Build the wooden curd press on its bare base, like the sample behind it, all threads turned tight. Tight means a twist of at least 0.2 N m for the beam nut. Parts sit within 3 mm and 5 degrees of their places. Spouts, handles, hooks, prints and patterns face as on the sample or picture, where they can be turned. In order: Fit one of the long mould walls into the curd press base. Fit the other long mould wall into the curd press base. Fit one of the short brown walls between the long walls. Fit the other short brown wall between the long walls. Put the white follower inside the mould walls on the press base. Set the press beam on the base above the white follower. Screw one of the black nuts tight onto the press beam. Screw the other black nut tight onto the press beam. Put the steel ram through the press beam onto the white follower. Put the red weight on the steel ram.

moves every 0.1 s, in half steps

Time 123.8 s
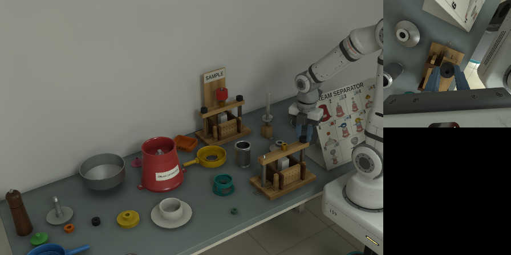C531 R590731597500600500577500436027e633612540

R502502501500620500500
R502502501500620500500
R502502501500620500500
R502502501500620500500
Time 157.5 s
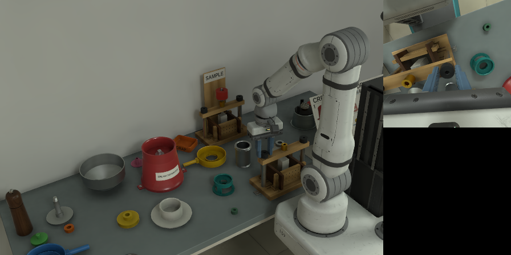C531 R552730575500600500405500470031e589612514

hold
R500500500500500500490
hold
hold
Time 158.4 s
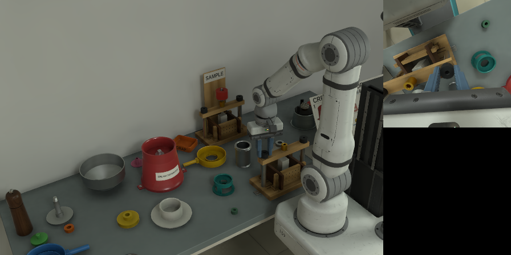C531 R552730575500600500401500487027e589612514

R500500500500618500500
R500500500500618500500
R500500500500618500500
R500500500500618500500
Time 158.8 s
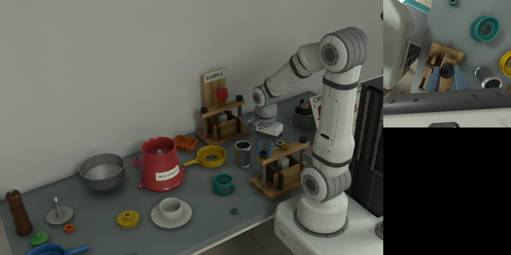C531 R551731575500600500424500565027e589612514

R500500500500618500500
R500500500500618500500
R500500500500618500500
R500500500500620500500
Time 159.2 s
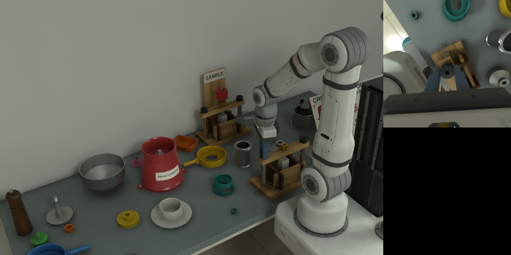C531 R551731575499600500486500599027e589612514

R500500500500620500500
R501500498500618500500
R501500498500618500500
R501500498500618500500
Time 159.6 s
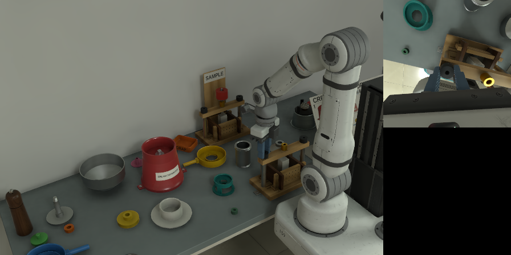C531 R551731575499600500564500577027e589612514

R501500498500618500500
R501500498500618500500
R501500498500620500500
R501500498498620499500
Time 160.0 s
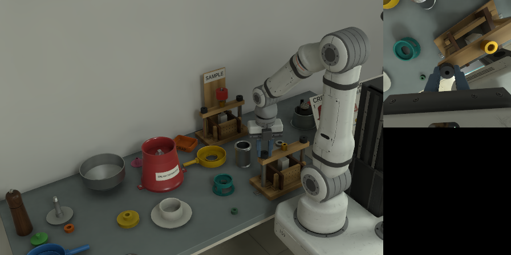C531 R552731575500600500600500493027e589612514

R501500498498618499500
R499500498500618500500
R499500498500618500500
R499500498500620500500
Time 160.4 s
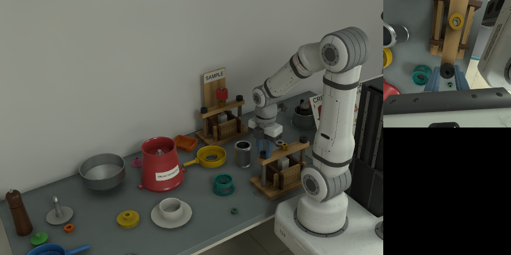C531 R552731575500600500563500422027e589612514

R499500498500620500500
R498500499500618500500
R498500499500618500500
R498500499500618500500
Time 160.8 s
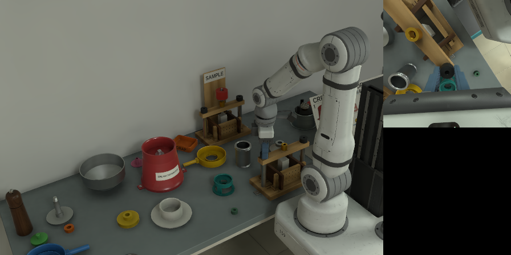C531 R552731575500600500484500401027e589612514

R498500499500618500500
R498500499500612500510
R498500499500572500500
R498500499500518500500
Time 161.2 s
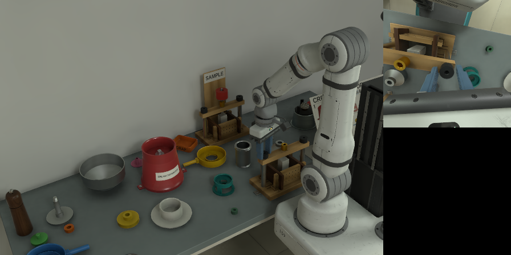C531 R551731575500600500430500429037e589612514

R500500500500456500500
R500500500500410500500
R500498500500386500500
R500498500500382500500
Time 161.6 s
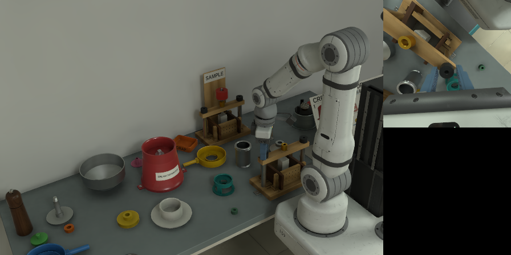C531 R551731575500600500474500404037e589612514

R500500500500382500500
R500500500500382500500
R500500500500382500500
R500500500500382500500
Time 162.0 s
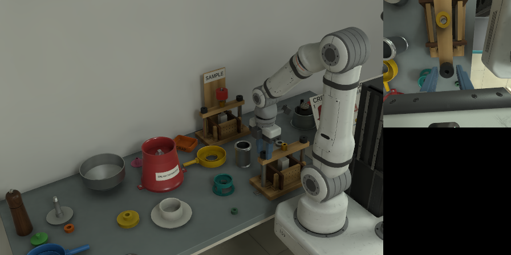C531 R551731575500600500562500421037e589612514

R500500500498382499500
R499500502498382499500
R499500502500382500500
R500500500500382500500
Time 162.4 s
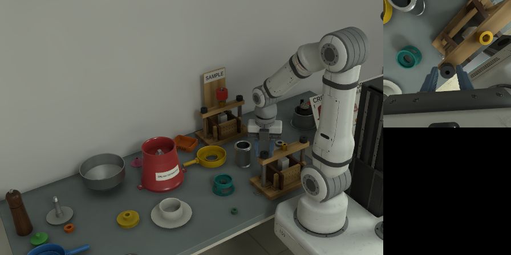C531 R551731575500600500598500482037e589612514

R501500498500382500500
R500500500500382500500
R500500500500382500500
R500498500500382500500
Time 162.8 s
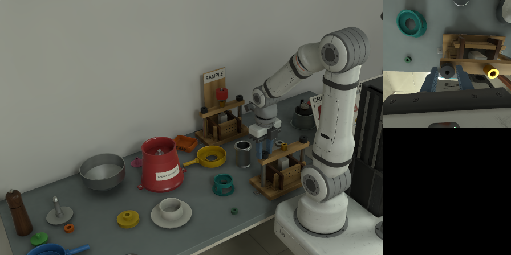C531 R551731575500600500580500561037e589612514

R500498500500382500500
R500500500500382500500
R500500500500382500500
R500500500500382500500
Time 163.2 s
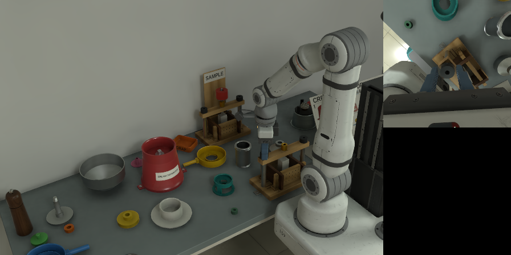C531 R551731575499600500509500600037e589612514

R500500500500382500500
R500500500500382500500
R500500500500382500500
R500500500500382500494
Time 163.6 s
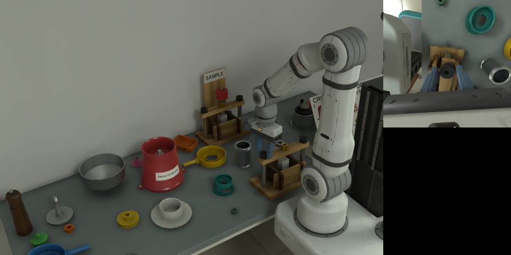C531 R551731575500600500433500574037e589612514

R500500500500382500500
R500500500500382500500
R500500500500382500500
R500500500500390500500
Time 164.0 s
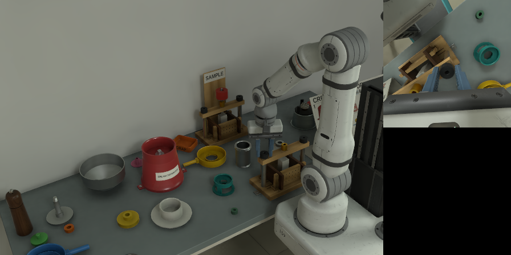C531 R551731575500600500401500490031e589612514

R500500500500428500500
R500498500500470500500
hold
R500500500500500500490
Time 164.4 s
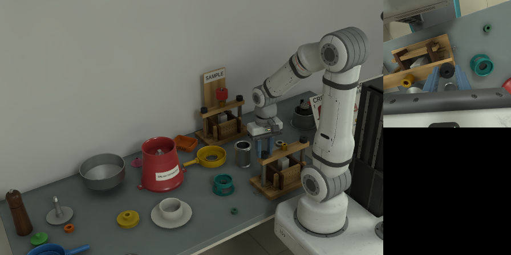C531 R551731575500600500405500468031e589612514

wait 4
R500500500500500500492
hold
hold
R500500500502546501500
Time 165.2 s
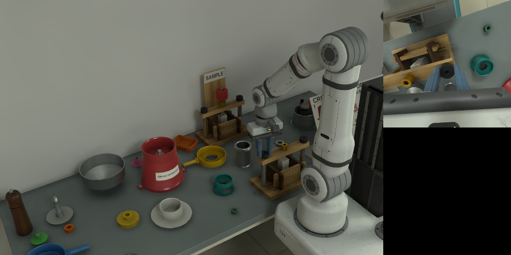C531 R552731575500600500405500470027e589612514

R500500500502594501500
R500500500500618500500
R500500500500618500500
R500500500500618500500
